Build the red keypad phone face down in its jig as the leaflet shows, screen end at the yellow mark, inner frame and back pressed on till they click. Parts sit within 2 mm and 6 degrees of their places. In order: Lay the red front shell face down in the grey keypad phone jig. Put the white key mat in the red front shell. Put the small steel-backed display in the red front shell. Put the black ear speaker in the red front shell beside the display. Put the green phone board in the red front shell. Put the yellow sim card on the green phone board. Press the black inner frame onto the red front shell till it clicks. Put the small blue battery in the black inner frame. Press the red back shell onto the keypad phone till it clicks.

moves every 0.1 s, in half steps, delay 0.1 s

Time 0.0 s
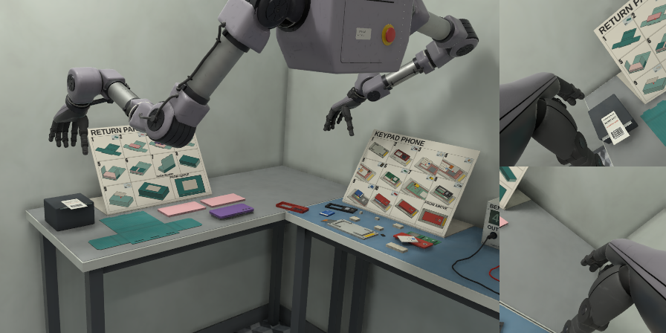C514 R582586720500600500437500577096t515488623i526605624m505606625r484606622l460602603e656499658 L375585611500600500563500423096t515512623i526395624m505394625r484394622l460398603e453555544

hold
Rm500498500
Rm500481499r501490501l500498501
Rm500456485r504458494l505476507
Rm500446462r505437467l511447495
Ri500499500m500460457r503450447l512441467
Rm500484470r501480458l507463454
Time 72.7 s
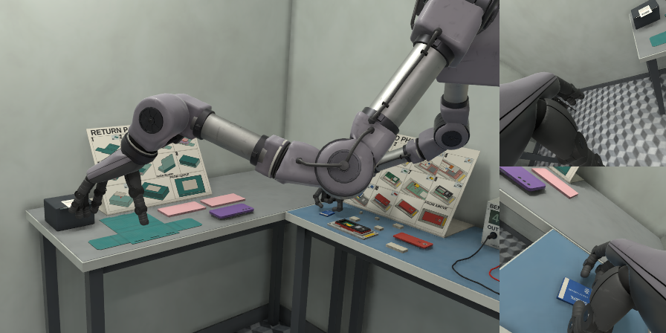C514 R570649676494600495433500574021t516521608i523572610m505544574r489540566l473538559e642562612 L437585477500600500594500465096t515512623i526395624m505394625r484394622l460398603e538555457

R500500500
hold
R500508500
R500514500
R500516498500500502500
R500512498
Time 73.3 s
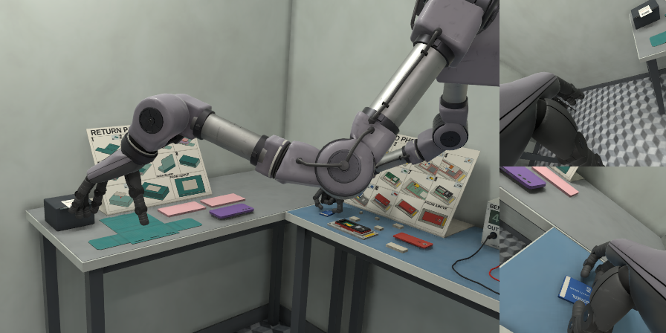C514 R570650676494600495433500574021t516521608i523572610m505544574r489540566l473538559e640563611 L437586477500600500594500465096t515512623i526395624m505394625r484394622l460398603e538555457

R500508500500500500500
hold
hold
hold
Rt500502500i500498500
Rt500505500i500495500
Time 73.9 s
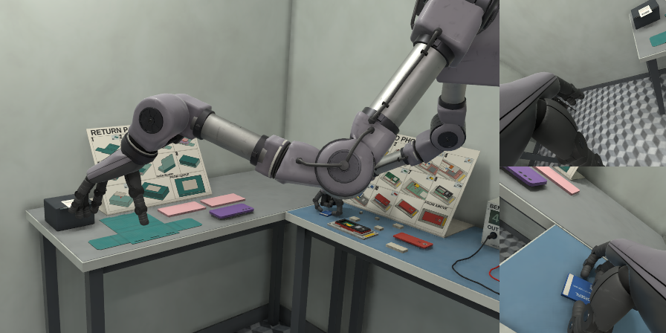C514 R570652676494600495433500574021t516521608i523572610m505544574r489540566l473538559e639563611 L437585477500600500594500465096t515512623i526395624m505394625r484394622l460398603e538555457

hold
Ri500495500
Rt500498500i500499500
R502500500t501501499i500497498m500500498r500500498l500500499
Ri500497498m500500497r500500497l500500497
Rt500504499i499496499m500500497r500500497
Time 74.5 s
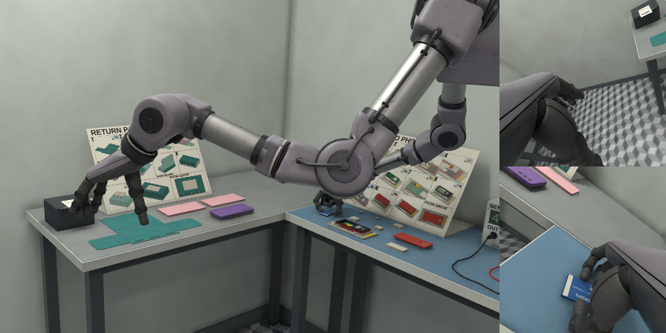C514 R570652676494600495433500574017t516524608i523567609m505544574r489540566l473538559e639563611 L437585477500600500594500465096t515512623i526395624m505394625r484394622l460398603e538555457

Rt500505499i500495499m500500497r500500497l500500498
Rm500500497r500500497l500500498
Ri500494498m500500497r500500497l500500498
R500498500m500500497r500500497l500500498
R500482500m500500497r500501497l500501498
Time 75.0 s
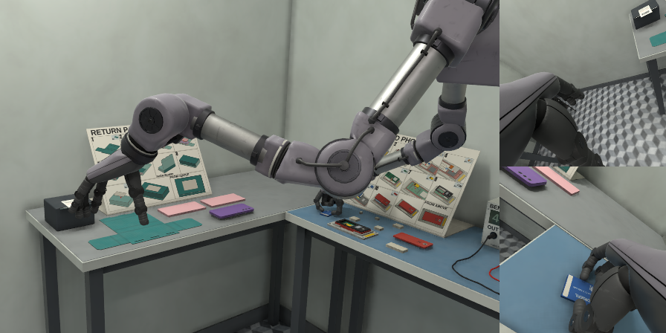C514 R570652676494600495433500574016t515524608i523567610m505544569r489540561l473538555e639563611 L437585477500600500594500465096t515512623i526395624m505394625r484394622l460398603e538555457

R500466498500496500500
R506458485500478500500m500500497r500501498l500501498
R513460463500456500500
R519472444500430500500
R523486428498412500500m500501498r500501499l500501499
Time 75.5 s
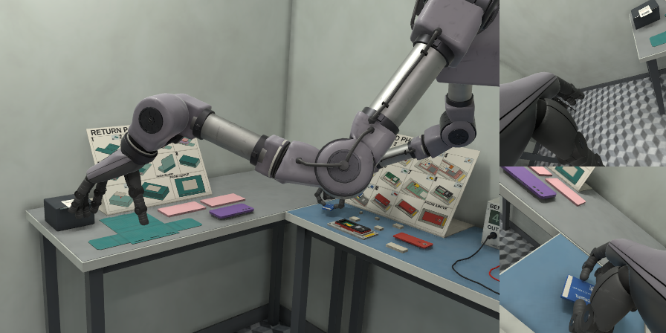C514 R571644673495600494423500564016t515524609i523567610m505544564r488542557l473539552e648560613 L437585477500600500594500465096t515512623i526395624m505394625r484394622l460398603e538555457

R524494422498402500500
R524496422498402500500
R521498426498406502500
R518500436496418501500
R515502445496432500500
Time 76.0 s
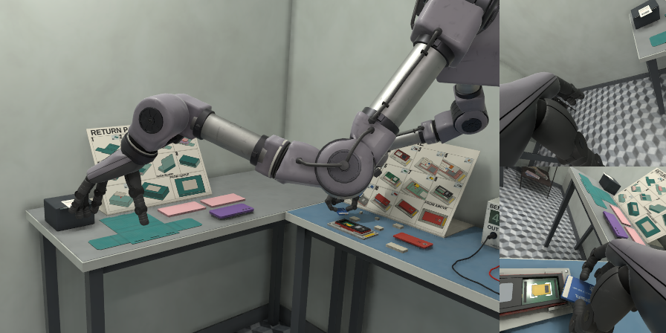C514 R578642654501600493401501489017t515524609i523566610m505545562r488542556l472540551e657552622 L437586477500600500594500465096t515512623i526395624m505394625r484394622l460398603e538555457

R513504457498444500500
R510512471498462500500
R506518483498480500500
R501514492498492500500
hold
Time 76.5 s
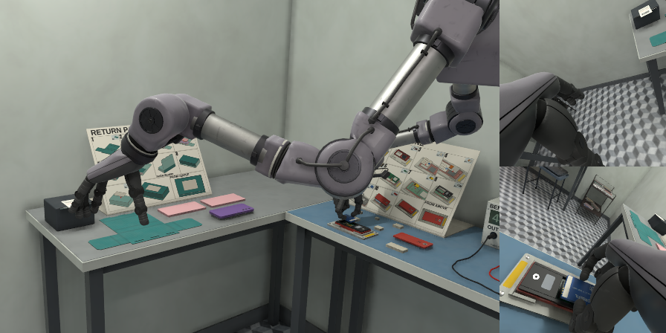C514 R581645644504600494414500449017t515524609i523566610m505545562r488542556l472540551e653554621 L437585477500600500594500465096t515512623i526395624m505394625r484394622l460398603e538555457

hold
hold
R500504500497502496500
R498506500495504493500
R496508500
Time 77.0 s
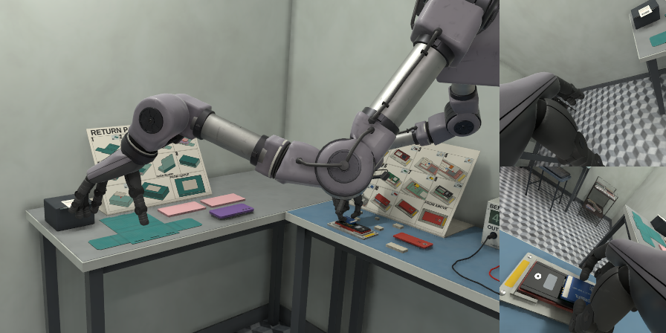C514 R581646644505600492415500448017t515524609i523566610m505545562r488542556l472540551e652554621 L437586477500600500594500465096t515512623i526395624m505394625r484394622l460398603e538555457

R500508498
hold
hold
hold
R498500502498498500500
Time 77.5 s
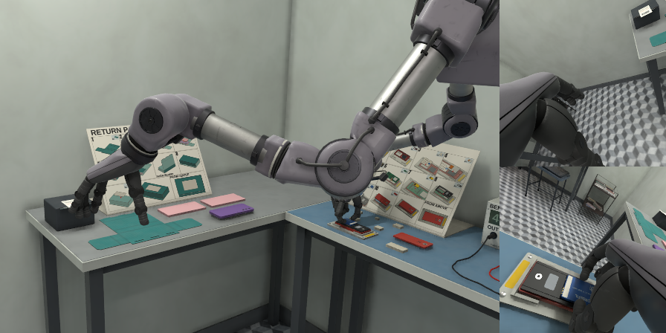C514 R581647644507599491414501449017t515524609i523566610m505545562r488542556l472540551e650555621 L437585477500600500594500465096t515512623i526395624m505394625r484394622l460398603e538555457

hold
R498500502498500500500
hold
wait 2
R500502500
R500504500
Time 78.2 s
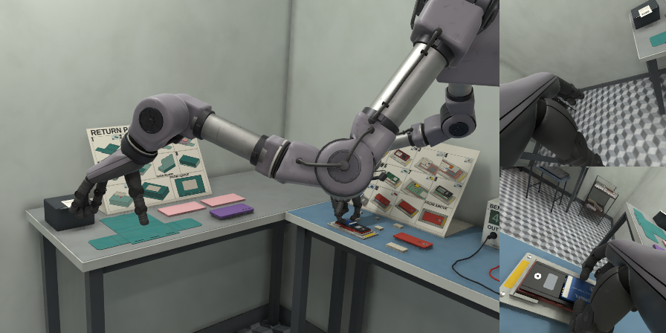C514 R581647644507599489414501449017t515524609i523566610m505545562r488542556l472540551e649556621 L437585477500600500594500465096t515512623i526395624m505394625r484394622l460398603e538555457

R500506500t502506498
hold
hold
hold
Rt501503499i500497499
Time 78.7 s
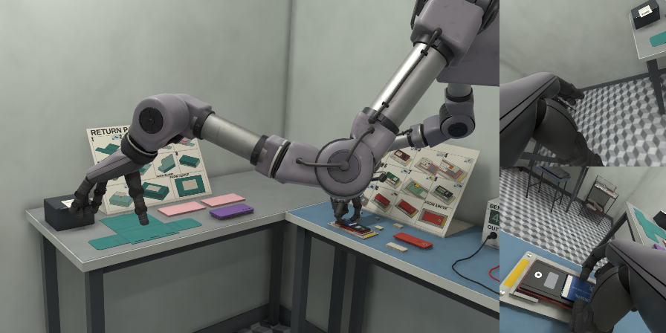C514 R581648644507599489414501449017t516524609i523566610m505545562r488542556l472540551e648556621 L437585477500600500594500465096t515512623i526395624m505394625r484394622l460398603e538555457

Rt499500500i500499500
Rt500499500i500501500
hold
Rt500498500i500502500m500500501
Rt500499500i500503500m500499505r500498505l500499504
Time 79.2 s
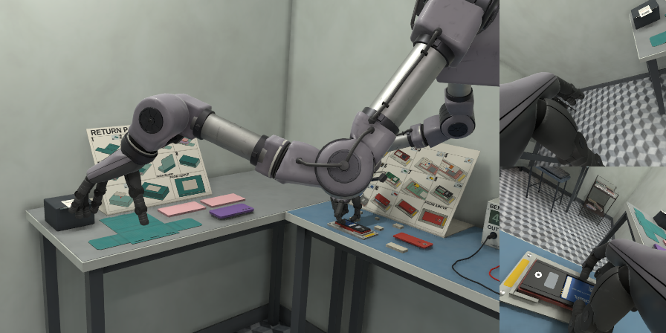C514 R581648644507599489414501449018t516523609i523567610m505545562r488542556l472540551e648556621 L437585477500600500594500465096t515512623i526395624m505394625r484394622l460398603e538555457

Rm500498507r500497506l501498505
Rt500501500m500498507r500498506l501498506
Rm500500506r500500505l500499504
Rm500501504l500500503
Rm500501503r500500503
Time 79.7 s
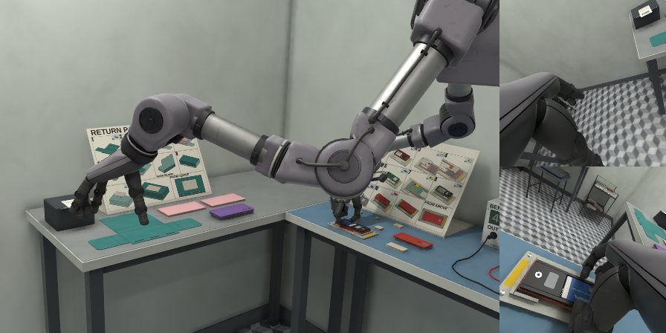C514 R581648644507599489414501449019t515523609i523570610m505543572r489540564l473538558e648556621 L437585477500600500594500465096t515512623i526395624m505394625r484394622l460398603e538555457

R504492499t500497500i500503500
R509482493t500493500i501507500
R526478483500498500500t500493500
R550484470
R574492457502498500500
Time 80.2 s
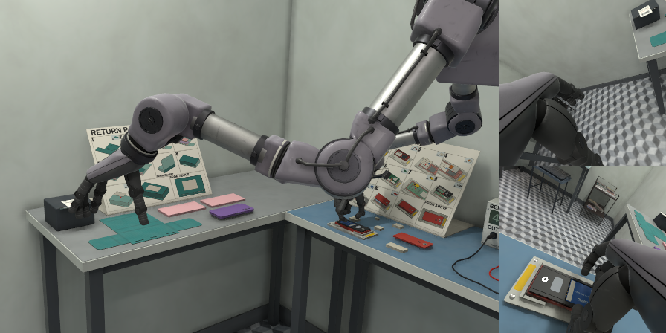C514 R584645642507599490414501448029t515516609i524576610m505544574r489540566l473538559e653554621 L437585477500600500594500465096t515512623i526395624m505394625r484394622l460398603e538555457

R594498445504498502500i500501500
R602500438
R604500438502498502500
R600500442502498502500
R589502447502498502500
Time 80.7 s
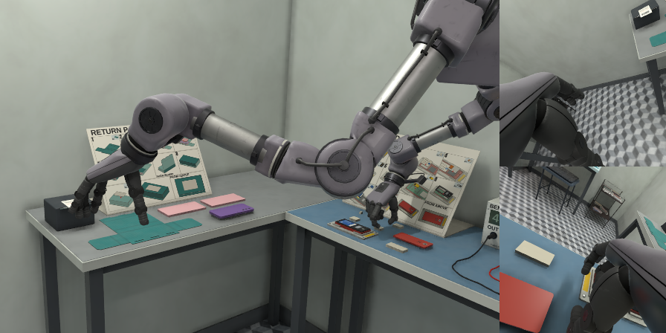C514 R608644628506600493415501447030t515516609i524578610m505544574r489540566l473538559e675541619 L437585477500600500594500465096t515512623i526395624m505394625r484394622l460398603e538555457

R578504453
R565504462502500500500
R546508471
R526516483
R511518493
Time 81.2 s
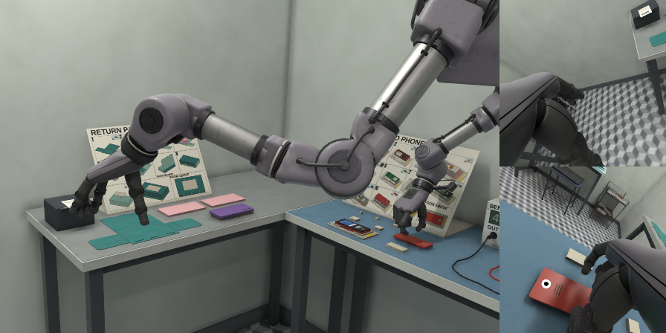C514 R625645618505600494415501447030t515516609i524578610m505544574r489540566l473538559e686532616 L437586477500600500594500465096t515512623i526395624m505394625r484394622l460398603e538555457

hold
hold
hold
R500506500
R500514500
R500516500
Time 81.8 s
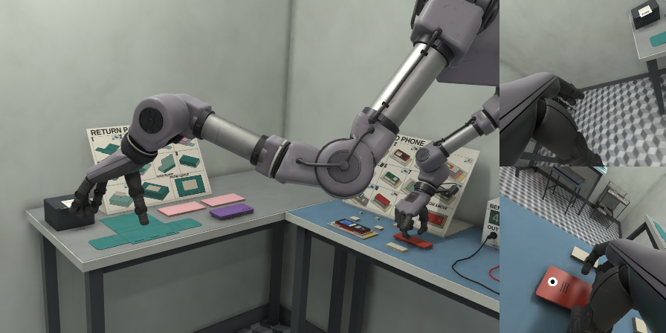C514 R626647618505600494416501446030t515516609i524578610m505544574r489540566l473538559e685534614 L437585477500600500594500465096t515512623i526395624m505394625r484394622l460398603e538555457

R500514500
hold
hold
R500500500500498500500
hold
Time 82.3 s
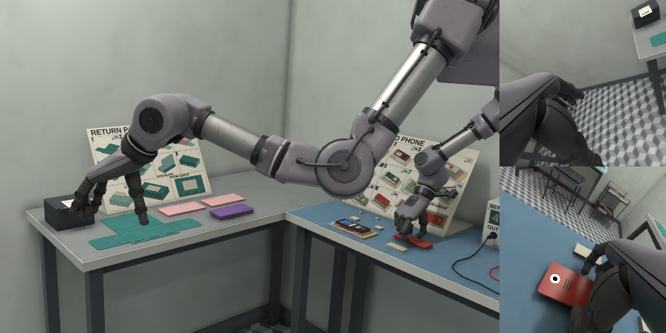C514 R626650617505600494416501447030t515516609i524578610m505544574r489540566l473538559e684537612 L437585477500600500594500465096t515512623i526395624m505394625r484394622l460398603e538555457

R500500500
Rt500501500i500498500
Rt500504500i499495500
hold
Rt500504500i499495500
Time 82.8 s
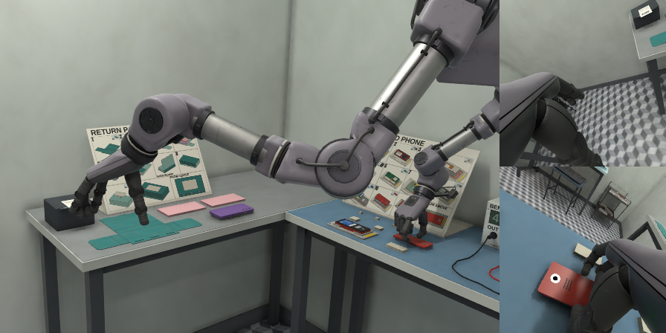C514 R626650617505600494416501446026t515518609i523574610m505544574r489540566l473538559e684537612 L437585477500600500594500465096t515512623i526395624m505394625r484394622l460398603e538555457

Rt500502499i500498499
Rt501505498i500496498m500500499r500500499l500500499
Ri500496498m500500497r500500497l500500497
Rt501506499i500494498
Rt501507499m500500497r500500497l500500498
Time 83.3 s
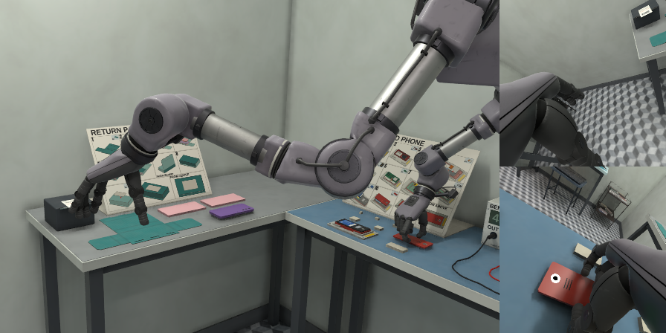C514 R626650617505600494416501446026t515518608i523574610m505544572r489540564l473538557e684537612 L437585477500600500594500465096t515512623i526395624m505394625r484394622l460398603e538555457

Ri500493498m500500497r500500497l500500498
hold
R500498500t501508498i499492497m500500497r500500497l500500498
R500484500
R498470504m500500497r500501497l500501498
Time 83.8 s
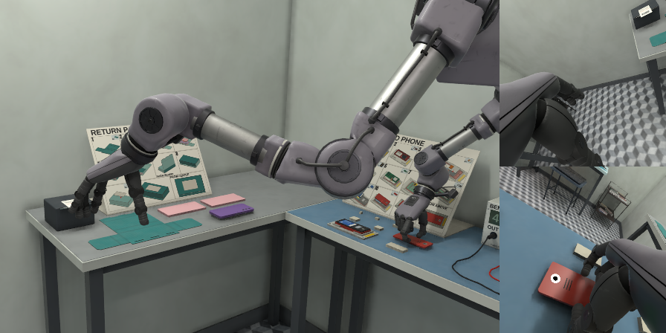C514 R626650617505600494416501446026t515518609i523574610m505544568r489540560l473538554e684537612 L437585477500600500594500465096t515512623i526395624m505394625r484394622l460398603e538555457

R476464515
R450468528500502502500m500500497r500501498l500501498
R420480540
R409490549
R399498554498500502500i499492498m500501499r500501499l500501499
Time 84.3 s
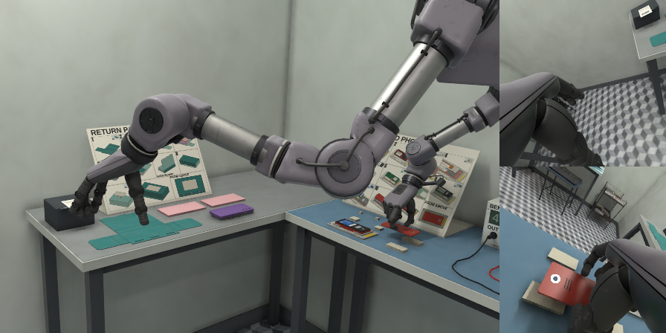C514 R615643624504600494416501446026t515518609i523574610m505544564r488541557l473539552e683534618 L437586477500600500594500465096t515512623i526395624m505394625r484394622l460398603e538555457

R398500556
R405500553
R418500546
R433502536500502500500
R444506531
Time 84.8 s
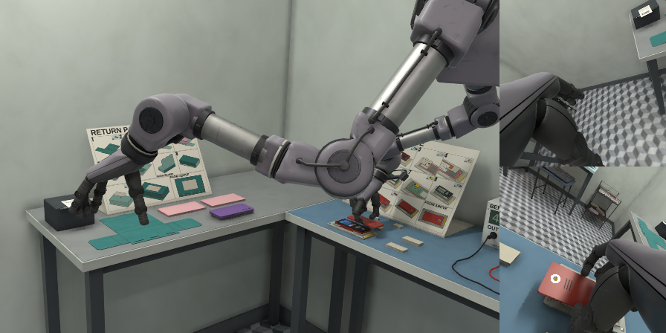C514 R591643636504600493415499447026t515518609i523574610m505545563r488542556l472540551e666547621 L437586477500600500594500465096t515512623i526395624m505394625r484394622l460398603e538555457

R465512520
R483516510
R494512501
R498506500
hold
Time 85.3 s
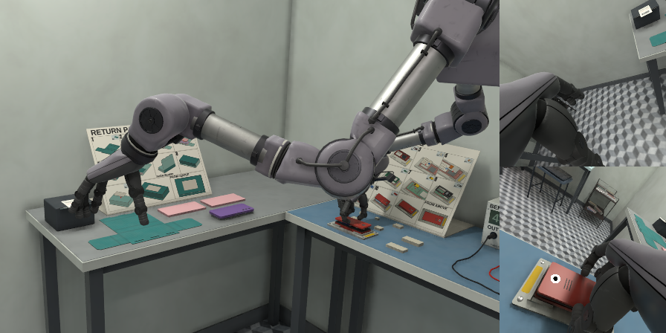C514 R584645640504600492415499447026t515518609i523574610m505545563r488542556l472540551e656553620 L437585477500600500594500465096t515512623i526395624m505394625r484394622l460398603e538555457

hold
hold
R500504500500500502500
R500508500500502502500
R500508500500502502500
R500506500
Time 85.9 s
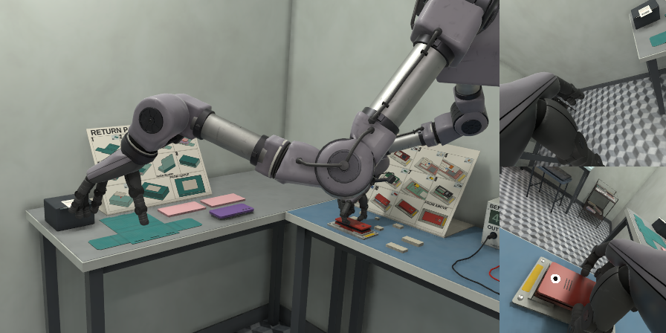C514 R584647640503600493415498448026t515518609i523574610m505545563r488542556l472540551e656553620 L437585477500600500594500465096t515512623i526395624m505394625r484394622l460398603e538555457

hold
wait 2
R498500498
R498500498502500500500
hold
hold
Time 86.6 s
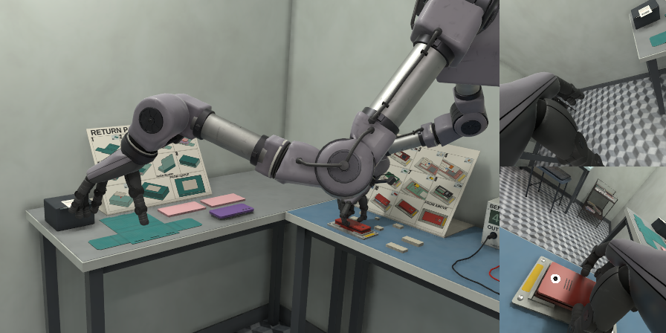C514 R584647640502600493415498448026t515518609i523574610m505545563r488542556l472540551e656554619 L437585477500600500594500465096t515512623i526395624m505394625r484394622l460398603e538555457

hold
hold
R502502500
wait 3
R500502500t502508499i499492497r500501500
R500506500
